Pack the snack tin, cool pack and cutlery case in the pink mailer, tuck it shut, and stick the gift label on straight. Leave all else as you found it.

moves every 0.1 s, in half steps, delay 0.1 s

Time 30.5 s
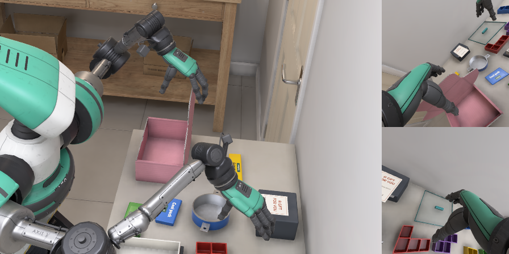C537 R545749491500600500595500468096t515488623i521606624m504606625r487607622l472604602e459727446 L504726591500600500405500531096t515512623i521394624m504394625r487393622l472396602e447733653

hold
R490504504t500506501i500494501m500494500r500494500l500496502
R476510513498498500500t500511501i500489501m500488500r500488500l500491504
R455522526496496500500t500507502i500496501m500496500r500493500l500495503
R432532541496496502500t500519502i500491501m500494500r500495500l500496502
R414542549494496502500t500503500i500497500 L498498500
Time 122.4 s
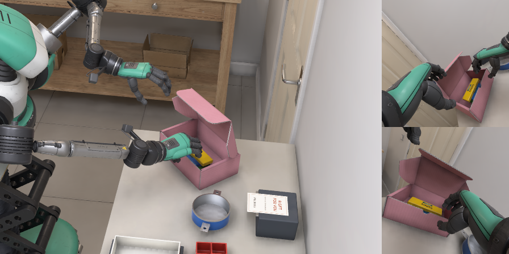C537 R509772583532586540577452543038t515519625i521573626m504572626r487572622l473575609e405716520 L484745619558581489421559518069t515496625i521411625m504411625r487410622l473409609e420713713

R499500518474498513500t500500499i500499500l499500500e513472535 L513486574501518480500e458550592
R499500520472496513500t500503499i500499499m500499499e516472541 L517492581499518478500e450566594
R501502522469496515500t500501501i500501500m500500499e518470551 L526498589499522476500e440582594
R499504518471496515500t500501501m500501500l500499500e516474549 L532510595499524474500e433594589
R499502514478498511500e512480540 L538518597499524474500
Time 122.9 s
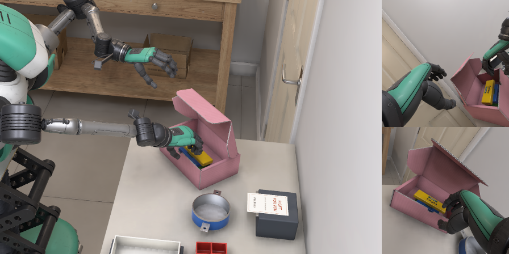C537 R509774587519597517580475555034t515522625i521571625m504571625r487572622l472574609e408709531 L490743640570567477440574531069t515496625i521411625m504411625r487410622l473409609e406732737

R500500506488500504500m500500501 L540526593499522474500
L540530589501522474500
L533528573501520478500
L524522553499514486500
L513512528500508492500
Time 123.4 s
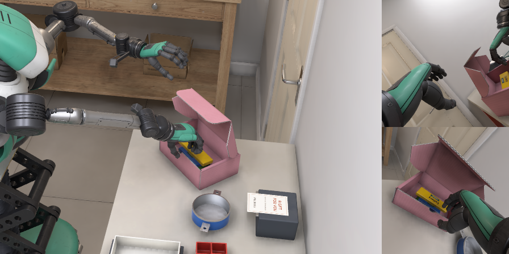C537 R509774587517598512580479556034t515522625i521571625m504571626r487572622l472574609e409708534 L499748659577552463462584539070t515496625i521411625m504411625r487410622l473409609e393749747

L504504510
hold
hold
R498500500
R498504502
R500510500
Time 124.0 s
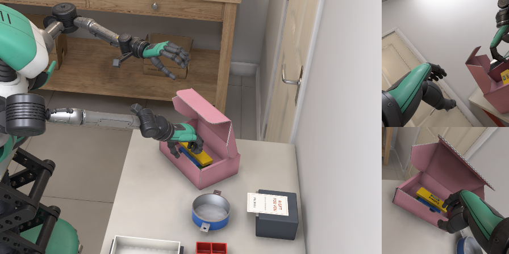C537 R509774587517598512580479556034t515522625i521571625m504571626r487572622l472574609e409708534 L500749661577551462464584540070t515496625i521411625m504411625r487410622l473409609e392750747

R502520500500498500500
R504528500
R504532500
R502532500
R500524500
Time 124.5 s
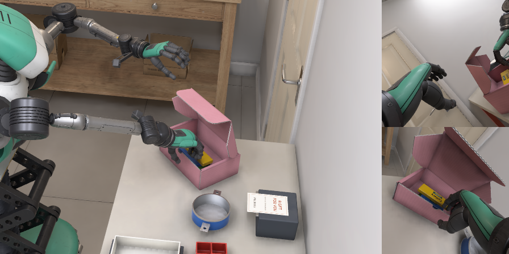C537 R509781587517598512580479557034t515522625i521571625m504571626r487572622l472574609e412711533 L500749661577551462464584540070t515496625i521411625m504411625r487410622l473409609e392750747

R500516500
hold
hold
Rt500504500i500497500m500496500r500497500l500497500
Rt500506500i500495500m500494500r500495500l500495500
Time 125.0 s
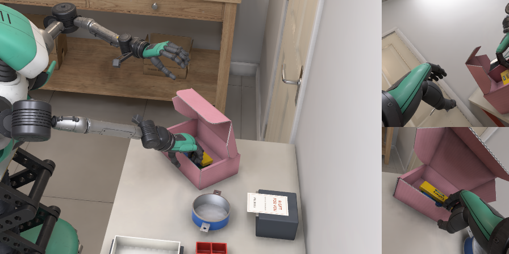C537 R510783587517598512580479557032t515523625i521570625m504570626r487571622l472573609e412712533 L500749661577551462464584540070t515496625i521411625m504411625r487410622l473409609e392750747

Rt500506500i500495500m500494500r500495500l500495500
Rt500505500i500495500m500494500r500495500l500495500
Rt500505500i500495500m500494500r500495500l500495500
Rt500505500i500495500m500494500r500495500l500495500
Rt500505500i500495500m500494500r500495500l500494500
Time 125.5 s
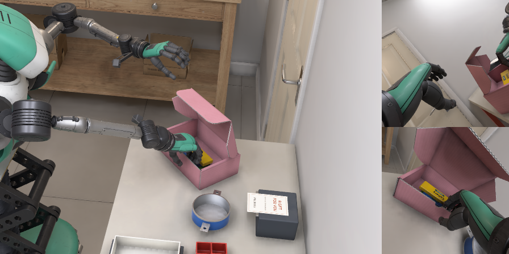C537 R510783587517598512580479557014t515532625i521562625m504560626r487562622l472564609e412712533 L500749661577551462464584540070t515496625i521411625m504411625r487410622l473409609e392750747

R500500500t500505500i500495500m500494500r500495500l500494500
Rt500505500i500495500m500494500r500495500l500494500
Rt500506500i500494500m500498499r500495500l500494500
Rt500506500i500494500m500500499r500495500l500494500
Rt500503499i500497499m500498499r500494500l500495500
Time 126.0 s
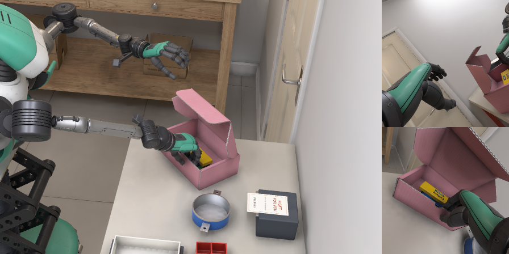C537 R510783588517598512580479557001t515539625i521554626m504555626r487555622l472556610e412712533 L500749661577551462464584540070t515496625i521411625m504411625r487410622l473409609e392750747

Rt500507497i499497498m500496499r500494500l501498499
Rt501514494i499495497m500494498r501497499l501497499
Rt502519492i499493497m500495498r501497499
Rr501496498l500499500
Rr500497498l501499500
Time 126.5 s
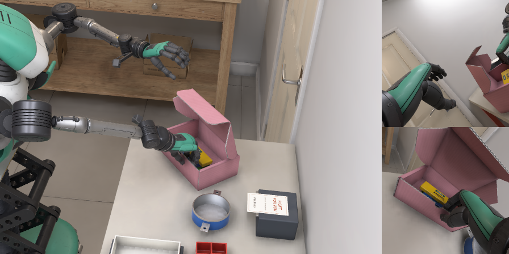C537 R510783587517598512579479557000t515540624i521553625m504553625r487552622l472554610e412712533 L500749661577551462464584540070t515496625i521411625m504411625r487410622l473409609e392750747

Rl501498499
Rt501517494
R500498500502500500500t501513496i500495498m500496499r501498499l500499500
R498498498512500496500t500504499i500498500m500499500r500499500l500500501
R496500498522502489500t500500499i500501500m500501500r500501500l500501500
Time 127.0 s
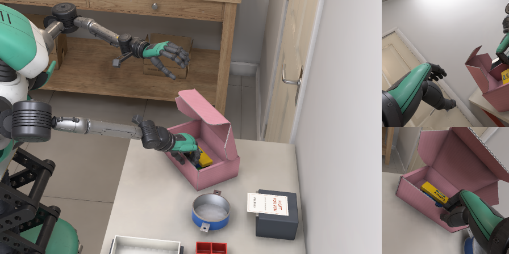C537 R510783588518597515579477557000t515539625i521554625m504553626r487552622l472553610e412713531 L500749661577551462464584540070t515496625i521411625m504411625r487410622l473409609e392750747

R492502496530502487500t500499500i500501500m500502500r500502500l500502500
R488502498533502485500t500499499i500502499m500502499r500502500l500502500
R480500503533504485500t500498500i500502500m500503500r500503500l500502500
R472500509530504487500t500495500i500506500m500507500r500507500l500505500
R465500513518504491500t500494500i500507500m500507500r500509500l501509499
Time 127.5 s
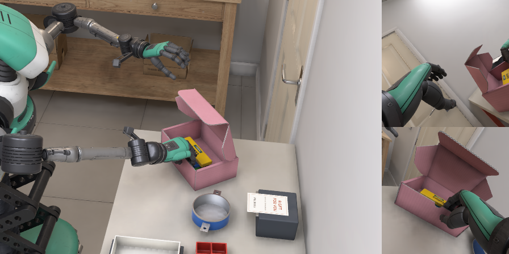C537 R506783589530587539576453545007t515536624i521558625m504557625r487557622l472558610e407727515 L500749661577551462464584540070t515496625i521411625m504411625r487410622l473409609e392750747

R463500515t500496500i500505500l501509499
R467496517500502500500l501506499
R473498515498504502500r501500500
R476500513498504502500l500499500
R476500511498504502500
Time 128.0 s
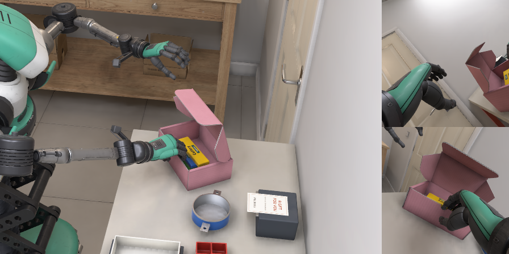C537 R499783593533586540577451542017t515531624i521564625m504562625r488563622l473566609e404722515 L500749661577551462464584540070t515496625i521411625m504411625r487410622l473409609e392750747

R478496511496508502500e493470514
R478496511492510504500i500498500e493470514
R476500513488510506500e495470518
R474502513488512506500t500502500i500499500m500498500r500498500l500499500e495466524
R469500517484518511500t500503499i500497499m501499500r500495500l500494500e494452538
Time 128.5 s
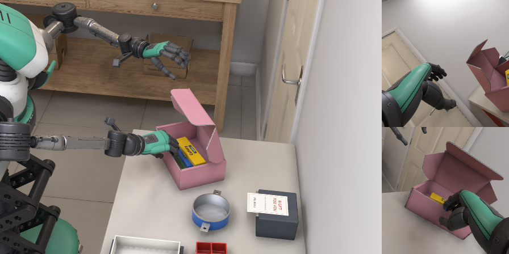C537 R493783595532589532582457538017t515532624i521564626m504562625r488562622l473565609e402714519 L500749661577551462463584540070t515496625i521411625m504411625r487410622l473409609e392750747

R463498521481524515500t501508498i500494498m501498499e492436558
R459498524479528517500t501512497i500493498m500497499l500496500e491430574
R461498522481530517500t501513496i500492498m500496499r500498500l500499500e493440574
R463498521483532517500t501510496m500497499e497456564
R465498519487534515500i499494498m500497499r500498500l500499500e502472550
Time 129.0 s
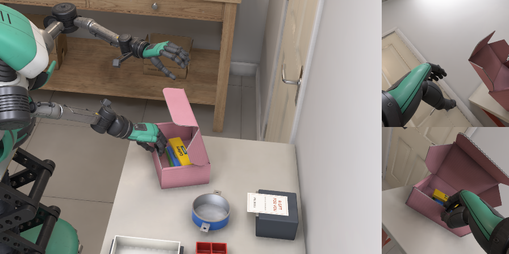C537 R483783600525596509594474521000t516543621i521558624m504558624r488558622l472560609e400700535 L500749661577551462464584540070t515496625i521411625m504411625r487410622l473409609e392750747

R465500517490532510500r500497499e509488532
R467498517496530506500r500496498l501499500e513500520
R471498515498528502500t501507498i500495499l501499500e516506509
R474500513500524500500r500497499e518512505
R480498511500516500500e516510501
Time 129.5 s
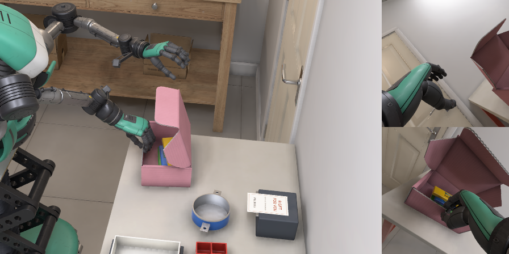C537 R475783604521598500598479497000t516543621i521556624m504558624r487557622l472560609e404699540 L500749661577551462464584540070t515496625i521411625m504411625r487410622l473409609e392750747

R486500507500510500500t501508497m500498500e512510502
R492500504500506500500i500495498e508506500
Rt501509497m500497499
Rl500499500
hold
Rt501507498i500496499
Rt500503499i500498500m500499500r500499500
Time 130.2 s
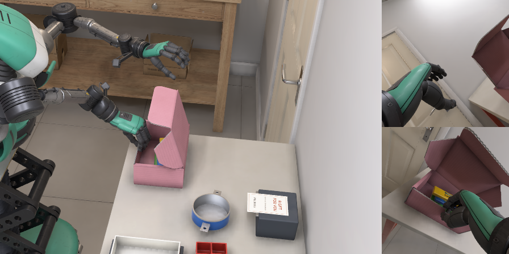C537 R473783605520598499598480492001t516542622i521557625m504558625r487558622l472560610e405701540 L500749661577551462464584540070t515496625i521411625m504411625r487410622l473409609e392750747

Rt500499500i500501500m500501500r500501500l500501500
Rt500499500r500501500l500502500
Rt500498500i500502500m500502500r500502500l500502500
Rt500498500i500502500m500503500r500503500l500503500
Rt500493500i500505500m500506500r500506500l500506500
Rt500488501i500508500m500508500r500509499l501508500
Rt500489502i500507501m500507501r500508499l500507500
Rt500492502i500505501
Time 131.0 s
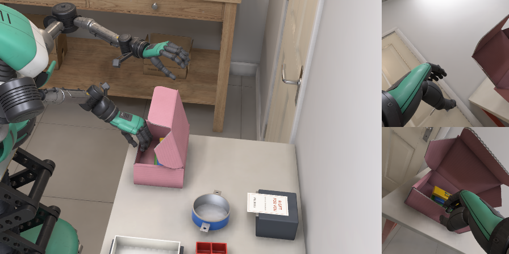C537 R473783605520598499598480492021t515530623i521566625m504567625r487567621l473569610e405701540 L500749661577551462464584540070t515496625i521411625m504411625r487410622l473409609e392750747

Rt500495501
hold
R500498500
R496488500e500506488
R494472498t500498500i500502500m500502500r500501500l500502500e499514474
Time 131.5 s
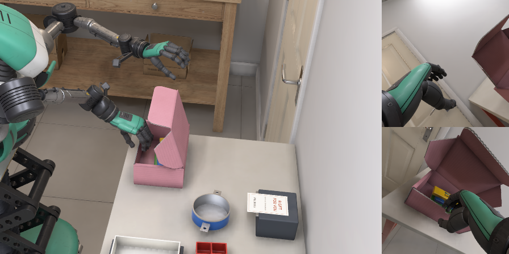C537 R473782605521598499598479492027t515526624i521568625m504568625r487569621l472571610e405701539 L500749661577551462464584540070t515496625i521411625m504411625r487410622l473409609e392750747

R486452489t500492500i500508500m500507500r500507500l500507500e490520452
R477436475t500487500i500513500m500513500r500512500l501511500e479526435 L500498498
R468432451500498498500t500484500i500516500m500516500r501514500l500516499e466542411 L501498484
R465434429t500486500i500514500m500514500r501514500l500513499e458560398 L503500464
R465436417500498498500r500509500e452574396 L507500432
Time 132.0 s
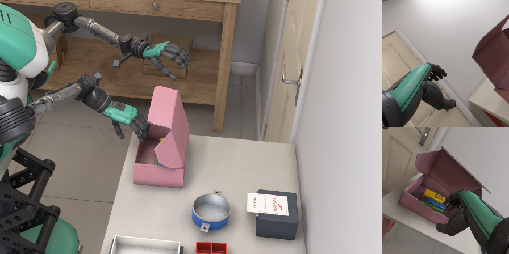C537 R467767596522598499597478493062t515509624i521586626m504586626r488585622l472589609e399710520 L500749658577551462463584540070t515496625i521411625m504411625r487410622l473409609e395749746

R465438415500498498500e448580408 L510498410
R463438415500498498500t500498500l500501500e441574424 L509500416
R463438415498498498500e435566436 L506500442
R461436417498498498500e434558451 L503496472
R463434419500498498500e438556460
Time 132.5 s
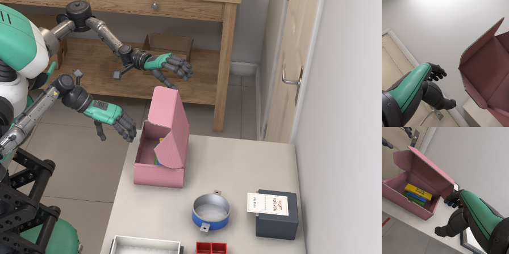C537 R457751574524597499597476495070t515504624i521589625m504589625r487590621l472591609e383729501 L502749641577551462463584540070t515496625i521411625m504411625r487410622l473409609e408743739

R471432421500496494500e443554468
R483430423500494488500 L500500500
R508434442497488480500
R535440467497482474500
R558454494499480470500
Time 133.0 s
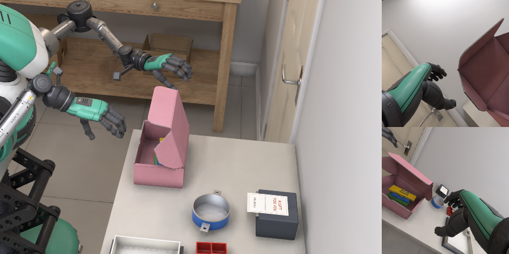C537 R457734557537593501593463503070t515504624i521589625m504589625r487590621l472591609e372739495 L502749640577551462463584540070t515496625i521411625m504411625r487410622l473409609e408744739

R568466511499480468500
R573478519499480466500
R573486523499478466500
R571500521501478466500
R569514517501480466500
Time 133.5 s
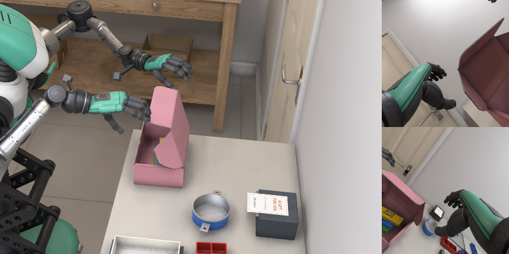C537 R476728561561578509576438520070t515504624i521589625m504589625r487590621l472591609e375741495 L502749641577551462463584540070t515496625i521411625m504411625r487410622l473409609e408743739

R567536513501480466500
R562554510501480466500
R552568506501480470500
R544572502501482472500
R536568503501484476500
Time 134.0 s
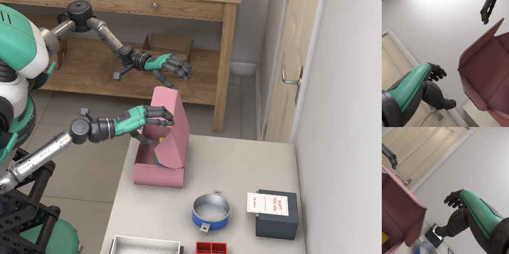C537 R492741563578559520552420531070t515504624i521589625m504589625r487590621l472591609e376748494 L502749641577551462463584540070t515496625i521411625m504411625r487410622l473409609e408744739

R528554503499488482500
R518534501500492488500
R508514500
R502502500
R500498500500500498500
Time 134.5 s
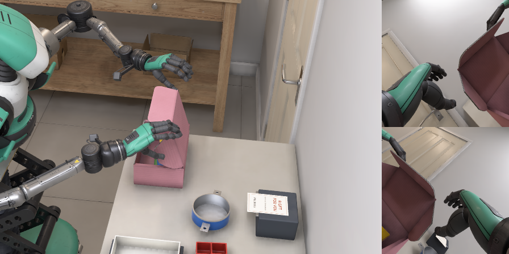C537 R496749564582552525543416534070t515504624i521589625m504589625r487590621l472591609e378753495 L502749641577551462463584540070t515496625i521411625m504411625r487410622l473409609e408743739

hold
hold
hold
R500498510 L488496490500498500500
R501498522 L477492479498498498500e504486494
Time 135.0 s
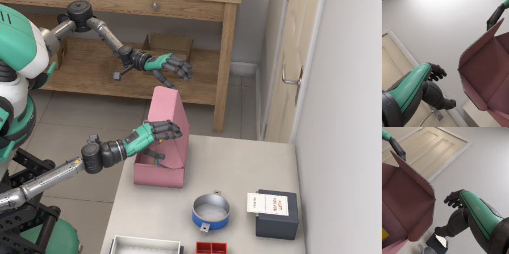C537 R496749564582551525542416534070t515504624i521589625m504589625r487590621l472591609e379753495 L501749640577551463463584540070t515496625i521411625m504411625r487410622l473409609e409743739

R495498530500502500500 L479492465e516484487
R491498534 L488496458
R488500539 L486500457
R488500539502500498500 L482500457
R488500541 L478500457
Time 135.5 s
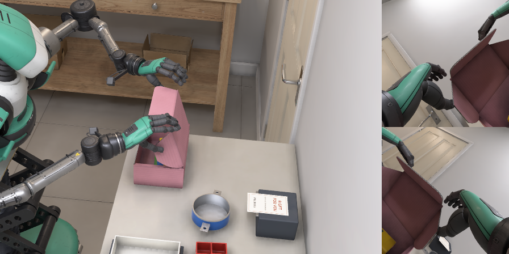C537 R494749573583551525542415533071t515504624i521589625m504589625r487590621l472591609e383753496 L497748630578551463464585539070t515496625i521411625m504411625r487410622l473409609e414740735

R490500538500500500500 L480498459
R493498532t501501500 L487498463e523484475
R497498526 L493498470e519486479
R499500516t502502500 L497500484t501498500e510488488
Rt503502500 Lt502498500e504498496
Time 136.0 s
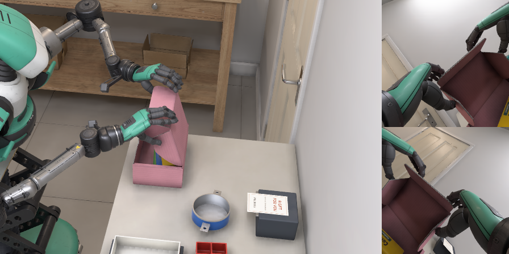C537 R493749580583551525542416533071t513503624i521589625m504589625r487590621l472591609e387753497 L494748622578551463464585539071t513497624i521411625m504411625r487410622l473409609e419737730

R498498502 L498498500
Rt504502501 Lt503498500
hold
Lt503497500
Lt504497500
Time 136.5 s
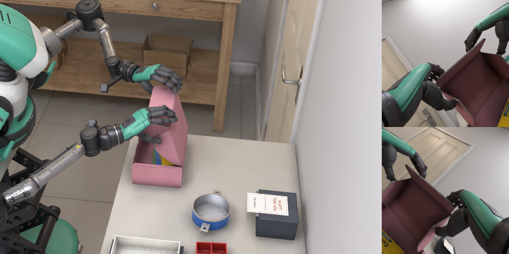C537 R493749581583551525542416533071t514504625i521589625m504589625r487590621l472591609e387753497 L494748622578551463464585539070t514496624i521411625m504411625r487410622l473409609e419737730

Rt503502500
Lt504498501
Rt504502500
hold
hold
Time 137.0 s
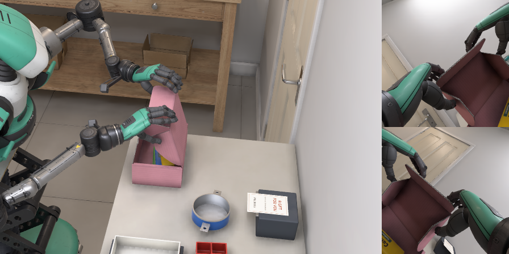C537 R493749581583551525542416533070t515504625i521589625m504589625r487590621l472591609e387753497 L494748622578551463464585539070t515496625i521411625m504411625r487410622l473409609e419737730

Rt503502500
R496502500506500502500 L498502502496500502500
R492506498512500506500 L492508504488498506500
R488514496514496511500 L488514506487502515500t502498500
R488520498511490520500t502501500 L488518504493510522500
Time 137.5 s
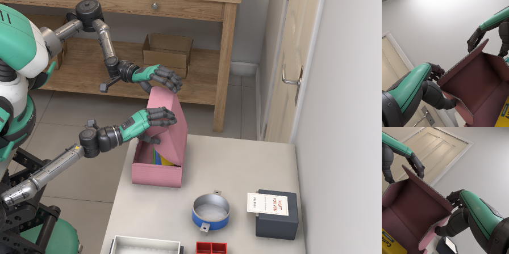C537 R492750580580552529545415528069t516505624i521589625m504589625r487590621l472591609e386754497 L493750623575552460459585534069t516495625i521411625m504411625r487410622l473409609e418739731

R488524502503482526500 L488522500501518524500
R486528507493476524500t502500500 L486526497509524522500
R486530509485474519500 L486530493517526515500t502500500
R488530510478476511500 L488530492522524507500
R488526510476478505500t501499500e500446506 L490526492524522501500t501501500e496486496
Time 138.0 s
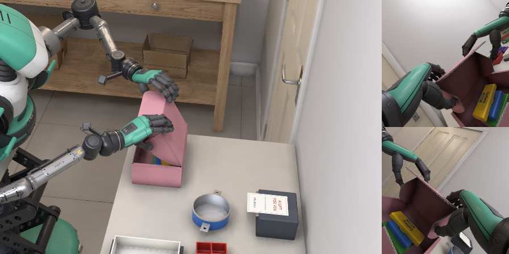C537 R488758582563568538552427544069t516505624i521590625m504589625r487590621l472591609e383747496 L489757621557567453455573551068t516494625i521411625m504411625r487410622l473409609e414736733

R492522510478480501500e502436510 L492518494520520497500e494468492
R494516510482482499500i500499500e503418518 L496512494518518495500e496464488
R498510498486486495500 L496508498516514493500t499500500e496476494
R497508486488490494500t500501500e491438518 L496510508512512494500e492492504
R495510482490492494500e488468508 L497510514508510494500e488496506
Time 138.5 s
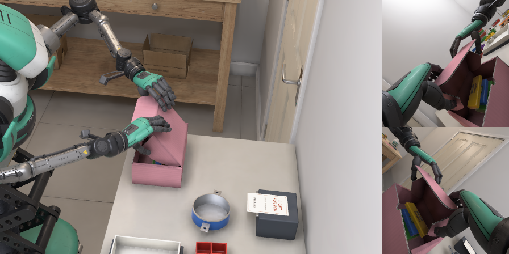C537 R486762583560571536542433561072t517503624i521591625m504589625r487590621l472591609e383730500 L487761621553572456467566568071t516497624i521410625m504411625r487410622l473409609e413730732

R493510484490492496500t499502501i501497500e490496498 L497508516508508492500t499498500
R491510480492494494500e486514491 L495508518508506492500
R491510474494496494500e483526487 L495508526506504494500i500502500
R491508476496498496500t499500500i500496501e483528487 L495506524502502496500
R497502486e492514494 Lt500501500
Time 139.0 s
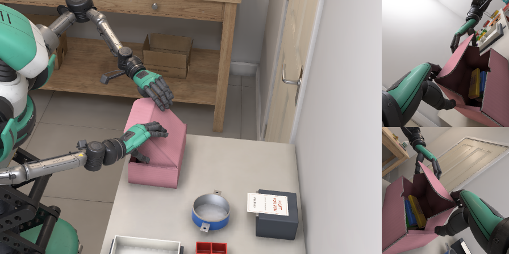C537 R484764577562571534536436567069t516505625i521589625m504589625r487590621l472591609e379733498 L486763627556571457474564572069t515495624i521410625m504411625r487410622l473409609e409731735

Re500502500
Li501502501
Ri500499500
hold
R498500500
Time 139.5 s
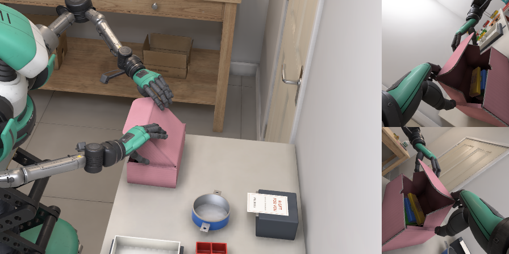C537 R485764577562571534537436568069t515505625i521588626m504589625r487590621l472591609e378733498 L486763627556571457474564572070t515496624i521410626m504411625r487410622l473409609e409732736

L500498500t500502500i500501500m500498500r500498500l500498499
Ri500500499 L500488502i500500499
L498474504500498500500t500497500i500499500m500503500r500503500l500503501
L498454504498488504500t500495500i500498500m500505500l499504500
L496438502496478508500t500495500i500498500m500505500r500505500l499503500e475440485
L494432502496470512500t500495500m500505500r500505500l499501499e473434479
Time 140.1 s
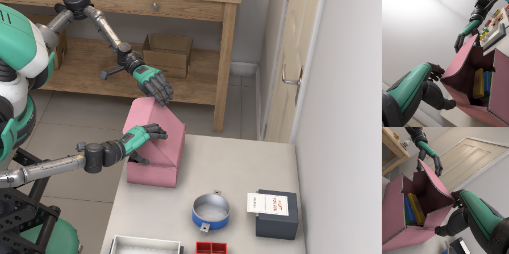C537 R485764577562571534537436568070t515505625i521589625m504589625r487590621l472591609e378733498 L486757628557572459469564570067t515494624i521409626m504413625r487412622l473415610e405724734

L492436500495468514500t500496500m500505500r500505500l499498499e475440477
Ri500500501 L492442494495466514500t500499500i500501500m500501500r500503500l499498498e485448475
L491454486495466516500t500491499i500507500m500502499r500502500l499499498e497458470
L489464474497466516500t500499500i500502500m500501500l499495498e511464464
L485476463497466514500t500499500i500505500l500499499e524466455
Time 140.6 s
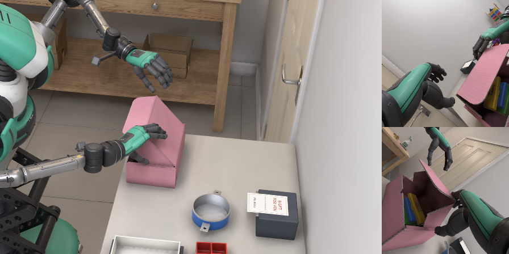C537 R484764577562571534537436568070t515505625i521590626m504589625r487590621l472591609e378733498 L484743627557578473442561554056t515486624i521412625m504418625r487418622l473417609e403711727

L482488449495466514500i500505500l500501500e538470442
L480498439495466514500e549474432
Ri501499500 L479506435495466514500t500495500i500502500m500502500e557480422
Ri501498500 L479504433495468514500t500501500i500502500m500501500e557484414
L477508435495468514500e554492410
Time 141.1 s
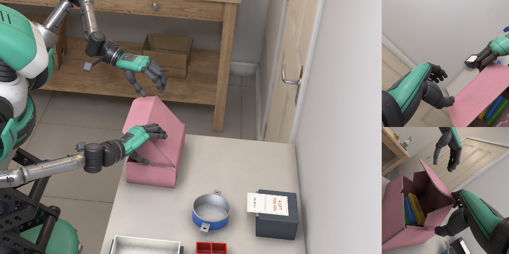C537 R484764577561571534537436568070t515505625i521590626m504589625r487590621l472591609e378733498 L479742613553584486422554530051t515485624i521417625m504419625r487418622l473416609e415705709

L476510439497468514500m500499500e542492408
L480506453496476510500t500501500
L485504469498484506500
L493500486
hold
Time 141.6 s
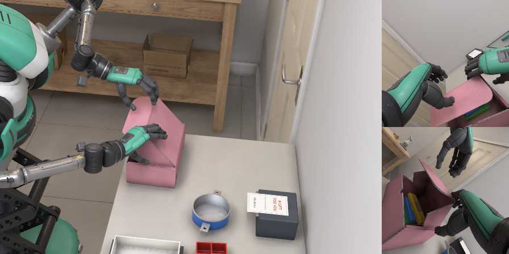C537 R484764577561571534537436568070t515505625i521590625m504589625r487590621l472591609e378733498 L474744601547588494412547511054t515488624i521419625m504419625r487418622l473416609e421703692

Ri500498500 L500500500500500500500
hold
hold
L502504502500500504500
L504512502500500508500
L508524502501500514500
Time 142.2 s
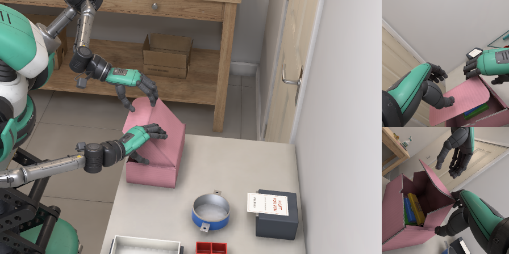C537 R484764577562571534537436568070t515505625i521589625m504589625r487590621l472591609e378733498 L475745601545589495411545510054t515488624i521419625m504419625r487418622l473416609e422703692

L510534502503500520500
L508540502503500524500
L502544502503502526500e514514497
Ri500499500 L502544502503500522500
L506540500503500516500
